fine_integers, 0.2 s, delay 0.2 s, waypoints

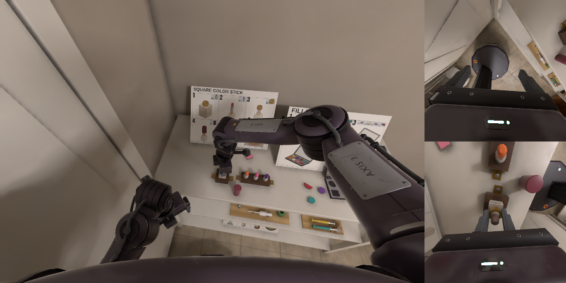R 520 -53 902, 0 0 -100, -99 -10 0, 27. L 284 132 1014, 0 0 -100, 53 -85 0, 110. Base. Camera 130 0 1634, 61 -1 -80, -1 -100 0
52015,-5301,90233,-23337,21010,-45,2733,28426,13173,101439,30165,8632,-53,11000,0,0,0

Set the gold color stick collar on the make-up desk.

52018,-5293,91306,-25809,17901,-34,32,28449,13174,101431,30160,8632,-56,11000,77,4,2
